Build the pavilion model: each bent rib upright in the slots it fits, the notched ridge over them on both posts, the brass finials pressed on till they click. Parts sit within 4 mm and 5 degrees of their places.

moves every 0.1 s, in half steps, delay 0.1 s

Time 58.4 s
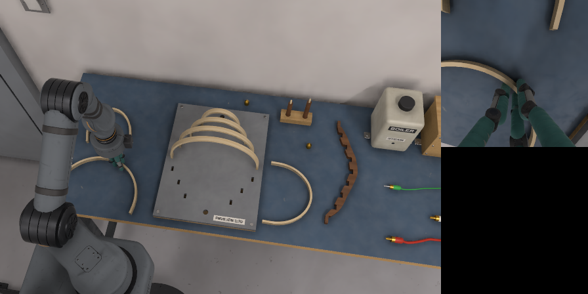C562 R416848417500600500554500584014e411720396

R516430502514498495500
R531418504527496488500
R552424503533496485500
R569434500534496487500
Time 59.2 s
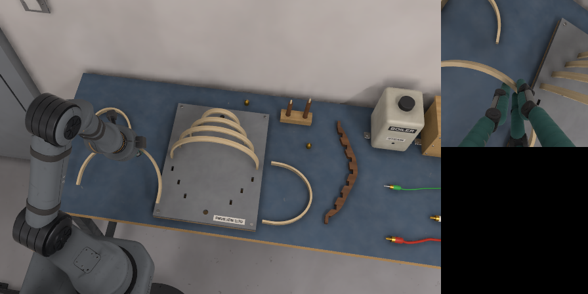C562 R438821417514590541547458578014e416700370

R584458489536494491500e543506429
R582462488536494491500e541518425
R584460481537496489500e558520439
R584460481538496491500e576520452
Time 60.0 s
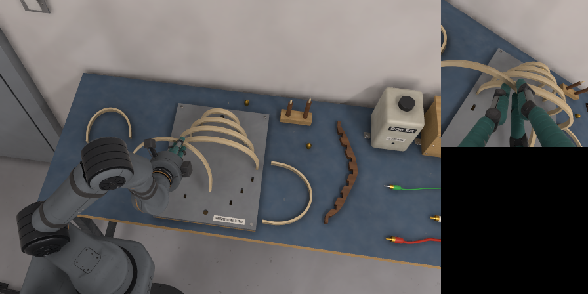C562 R473804411518554582533418546014e444706348

R581474481537496495500e608558460
R582480482538498497500e610568459
R578486478540498495500e608578457
R574496476540498495500e604588458
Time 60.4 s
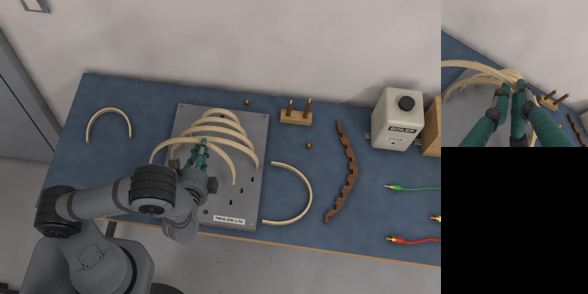C562 R490799406517528595529407522014e466718339

R561516480535498497500e603604463
R547532485533500496500
R526538492521502499500e563592479
R509534497510502499500
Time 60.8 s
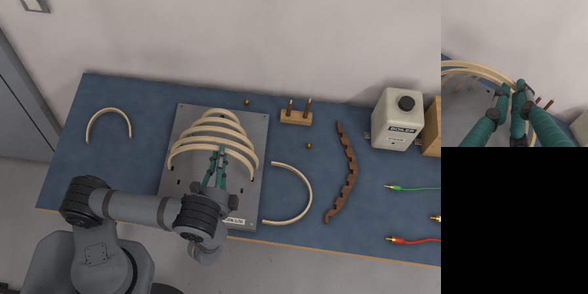C562 R502803402516502599526404498014e488740331

R501520499
R500508500
hold
hold
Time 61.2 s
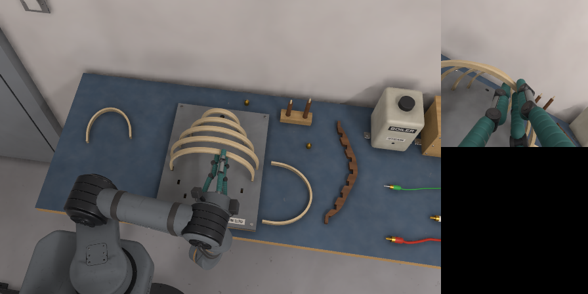C562 R503807402517500599526403495014e492748330

R500504503
R501508504
R501508504
R501508501
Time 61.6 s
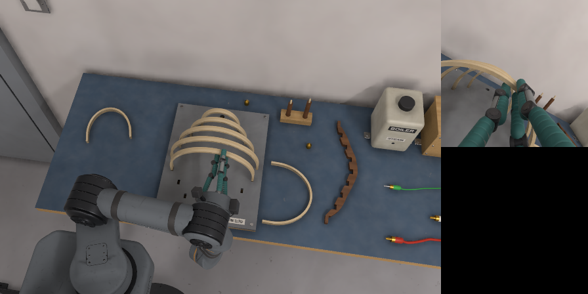C562 R503808403517500599526403496014e493749330

R500510500
R499510499
R499514499
R500516497501500501500
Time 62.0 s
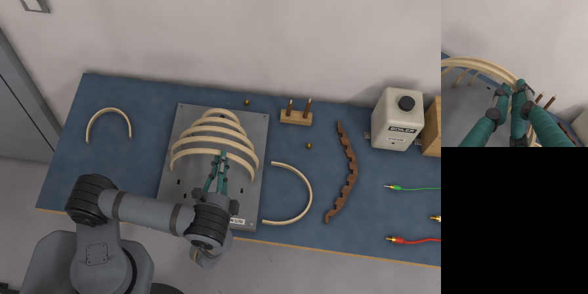C562 R503810403517500599526403495014e493751330

R500512500
R500504500500500500500
hold
hold
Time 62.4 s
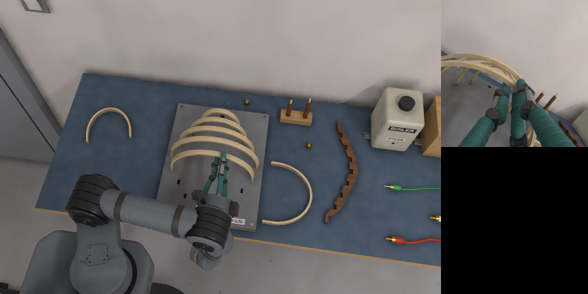C562 R503812403516499599526404495014e494754330

R500500500500500500515
hold
hold
hold
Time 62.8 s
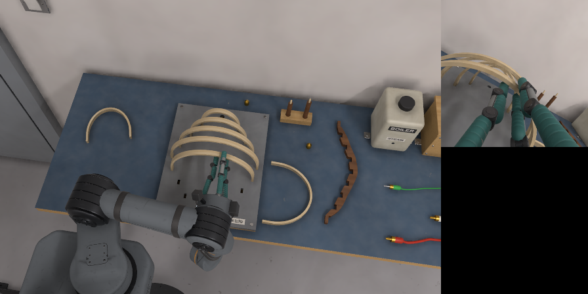C562 R503812403516499599526403495021e494754330

hold
hold
R499500493
R498502480
R497502465
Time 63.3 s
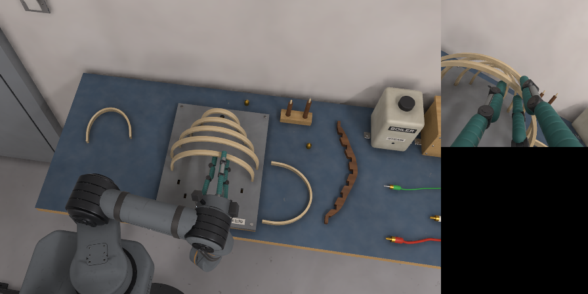C562 R502812402516499599526404495029e494754329

R494500453
R497502453493502501497
R504506463479510507500
R510508473470514509500
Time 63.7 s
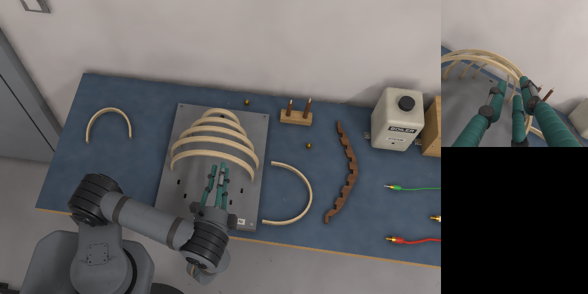C562 R502812393518501598526404496028e492753320

R516512479467516509500
R523514484469518511500
R529514486470518512500
R531514492470518512500
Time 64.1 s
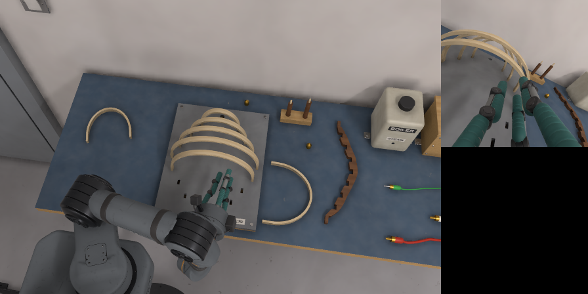C562 R506815388530527591535408516026e485738320

R533514494470520512500
R534512495471522511500
R535512497471524511500
R535512497473524512500e507444560
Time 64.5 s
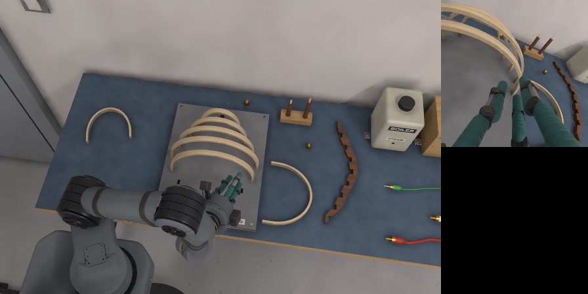C562 R512818386539547579545415528026e480724330

R537512495474526514500
R543512495474526514500
R538510499476526512500
R537508498479528512500
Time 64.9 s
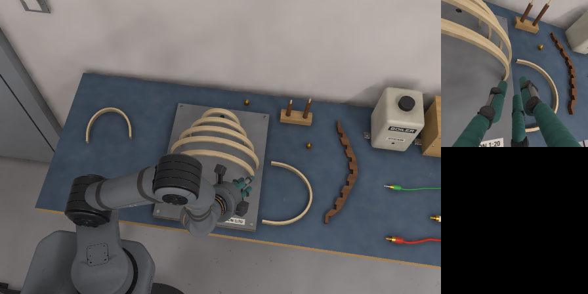C562 R522821386547567557561428534026e479714343

R542508498479530512500
R547508500480530514500
R547508500480530514500
R547506500481530515500
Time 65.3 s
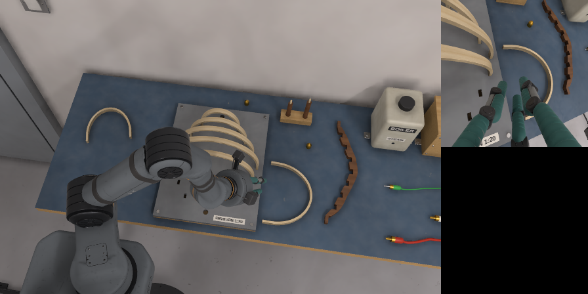C562 R531823385549580535575441529026e474709355

R550506500483530514500
R555506500484532515500
R554506501485532517500
R555506500488532517500
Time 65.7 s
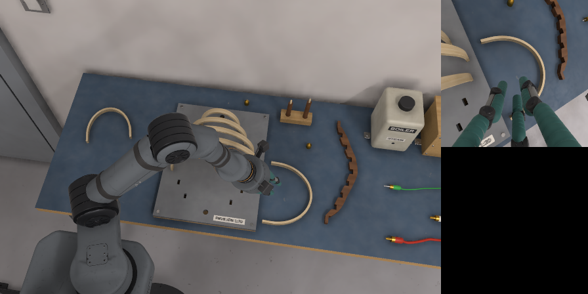C562 R542825385544589514587454517026e476710365

R559504498491532517500
R567506497493532518500
R572510497494530522500
R574516496497526525500
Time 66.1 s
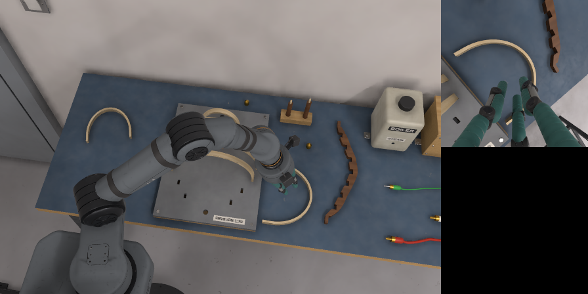C562 R555826385532595498595468498026e485719370

R576520496502524528500
R568530496506518530500
R555548497509512530500
R534554498511506523500
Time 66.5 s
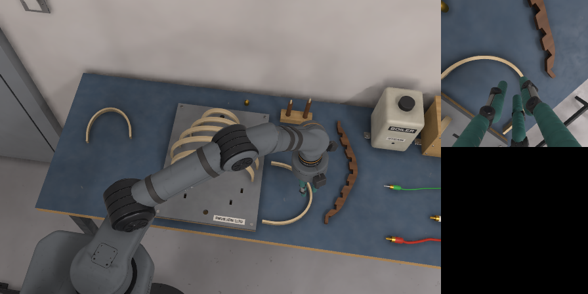C562 R570831384509599495598490482026e509733370

R516548499510502513500
R501532501507500504500
R499514501
hold
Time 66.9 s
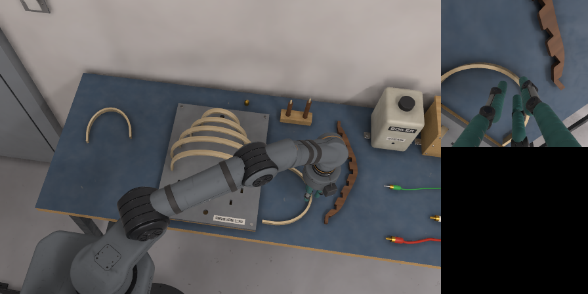C562 R573840384500600500598500480026e521746366

hold
hold
R500514500
R499528499
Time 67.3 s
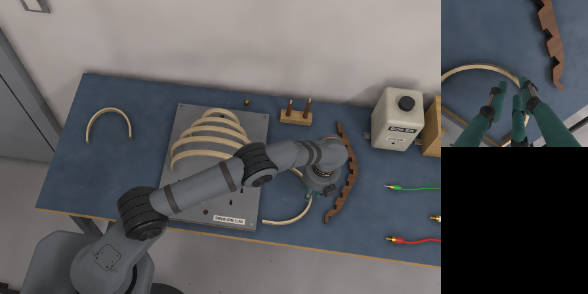C562 R574840384500600500598500480026e521746366

R500536497
R501536499
R500526500
R500512500500500500500
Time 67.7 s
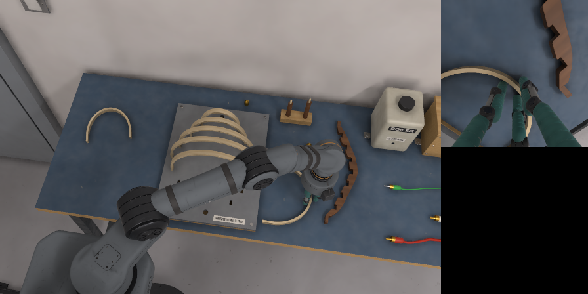C562 R573848384500600500598500480026e522750366

hold
hold
R500500500500500500474
hold
hold
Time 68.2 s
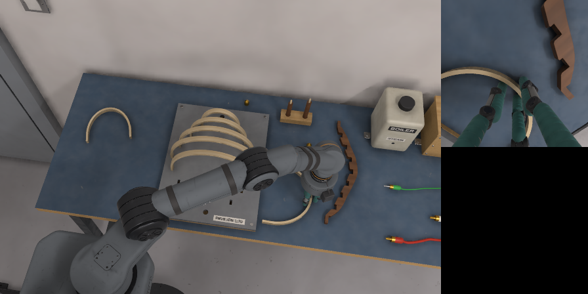C562 R573849384500600500598500480025e522752366

hold
hold
hold
hold
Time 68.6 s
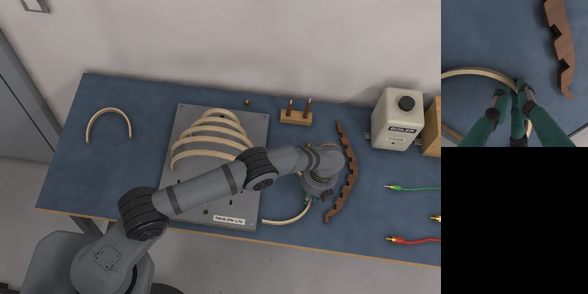C562 R573849384500600500598500480015e522752366

hold
R500478500
R500456500503498500500
R502448496511490500500
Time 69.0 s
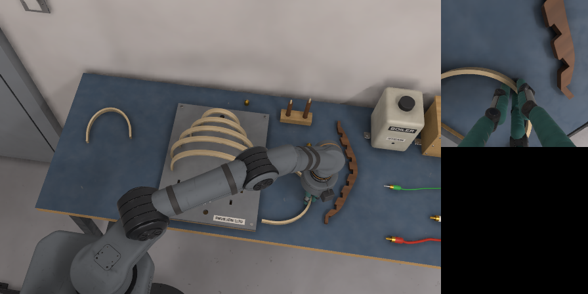C562 R574847384500600500598500480015e522750366

R503450489523482500500
R505450482530478499500
R503452477531478498500
R500452477531478498500
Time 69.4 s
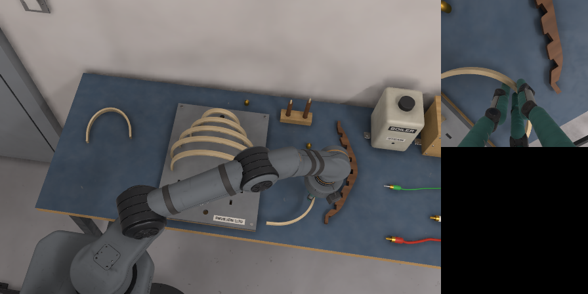C562 R574836382501599514600501491015e521739359

R499450476530478496500
R496448473531480495500
R492448472530480494500
R488448473531480492500
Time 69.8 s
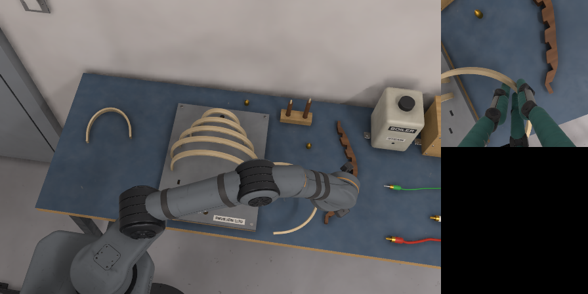C562 R574825376500593536600497507015e521731347

R484448474531480492500
R476446475531480489500
R469446477530480488500
R461450482530482488500
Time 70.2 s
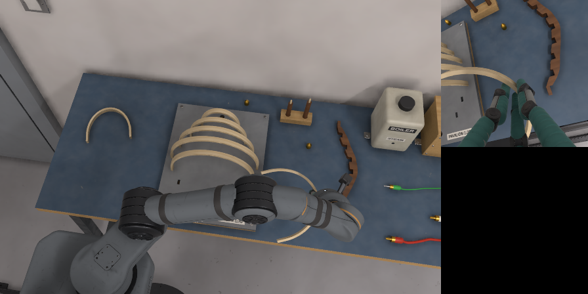C562 R570814371500583556597486520015e518725335

R454454486529482486500
R446458493529482484500
R441462499530484482500
R435466504529484481500
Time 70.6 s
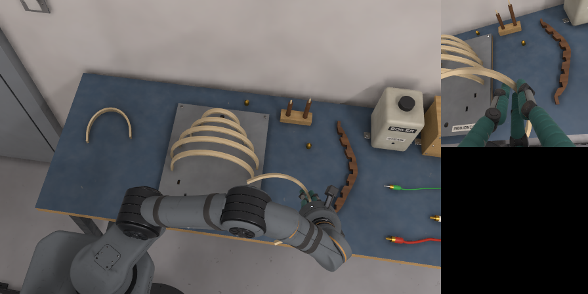C562 R561803367502569573591469527015e513719327

R432472510529486481500
R429478515527486479500
R429482518526486478500
R427488522525488476500
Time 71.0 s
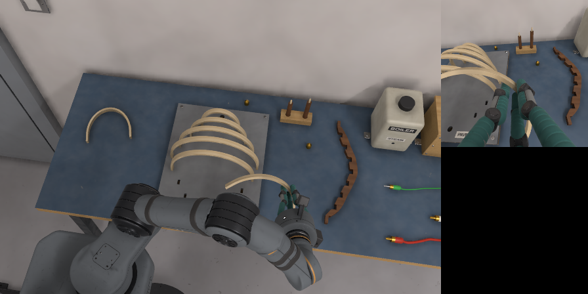C562 R548797369504553585583451527015e506716322

R424494525523490475500
R426496527522492471500
R424498528520492469500
R427502531519492471500
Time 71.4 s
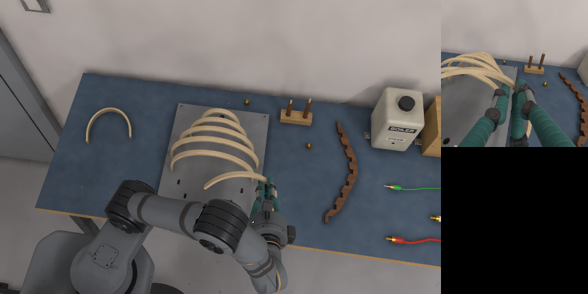C562 R531795374508534594567429520015e500717318

R429506532518494469500
R430510534516496468500
R431512532515496466500
R431516532512496466500
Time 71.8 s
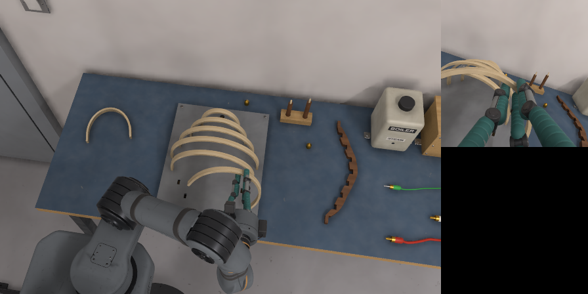C562 R515796381512519597547412511015e497724315

R436518534511498465500
R438522534508500465500e487558498
R441526531508500465500
R448534527506500466500
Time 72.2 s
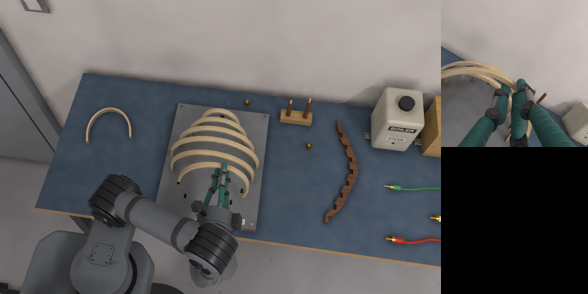C562 R501799388516506599522402502015e495736313

R463538522504500469500
R480536514500500480500
R491532505
R496520501499498499500
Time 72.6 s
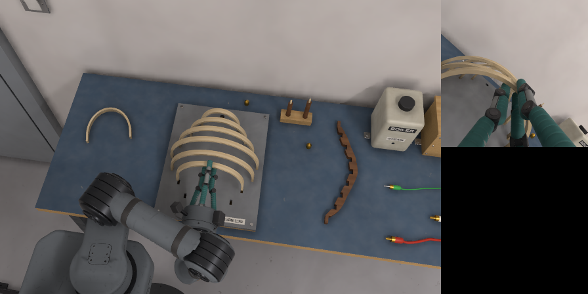C562 R493807393517498599500400498015e494752312

hold
hold
hold
R500506500
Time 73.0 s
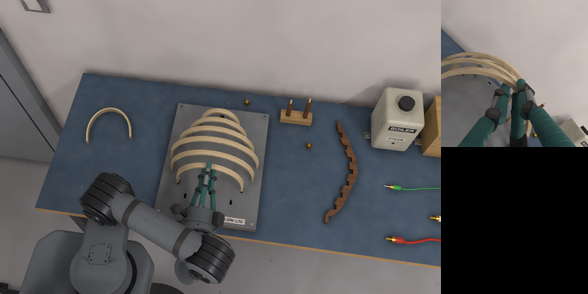C562 R492810393516499599500400499015e495754312

R500514500
R501514501
R501510501
R500508500
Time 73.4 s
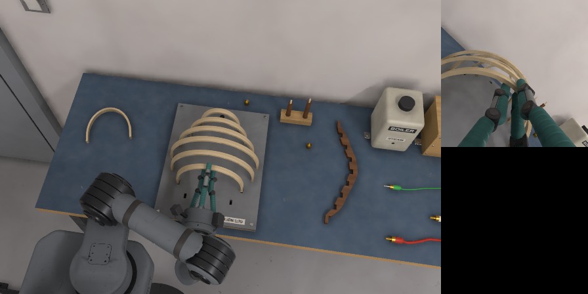C562 R492812393516498599500400498015e495756312

R499510499499502499500
R501514499
R500516503
R499512501
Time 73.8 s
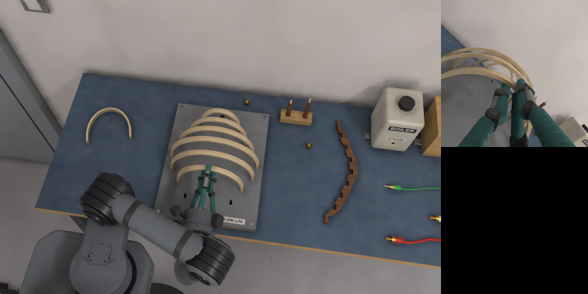C562 R492814393517499599499400499014e495759312

R500504500
hold
hold
R500500500500500500516
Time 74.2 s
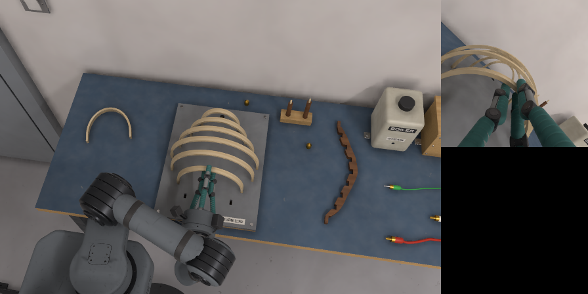C562 R492816393517499599499400499014e495760312

hold
hold
hold
hold
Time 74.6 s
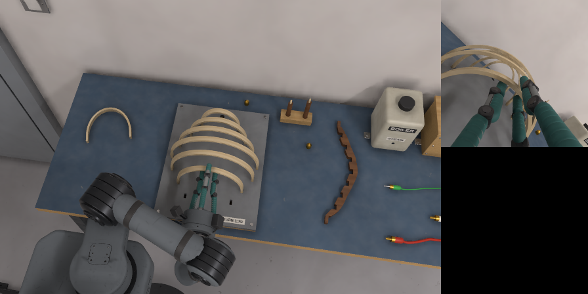C562 R492816393517499599499400499031e495760312

hold
R499500493
R496500482
R495500466
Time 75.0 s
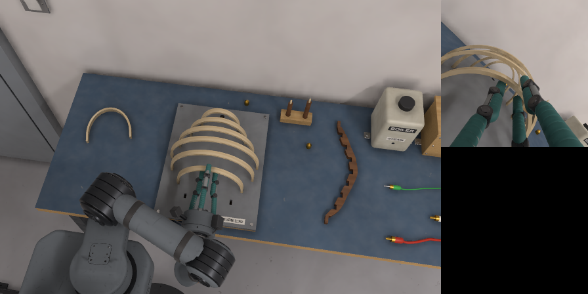C562 R492816392517499599499400499031e495760311

R493500452
R487498452494494506497
R482494461484486512500e498444458
R476490475476482518500
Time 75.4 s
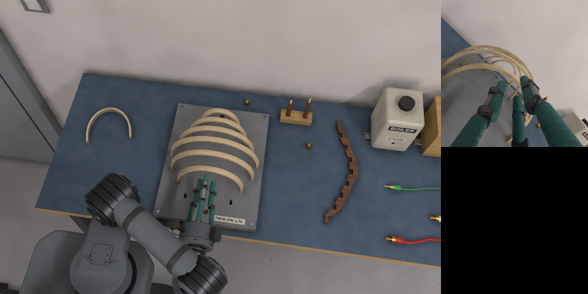C562 R490815383514503599502400502028e490758302

R473488487474480522500
R466484499473480521500
R463480513474480519500
R463480525474480519500
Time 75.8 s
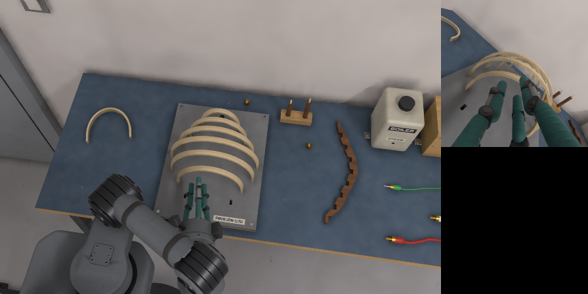C562 R483812381499524597515404524028e490739303

R463482530474478519500
R462484536474478516500
R462484539474480516500
R459486542474480516500
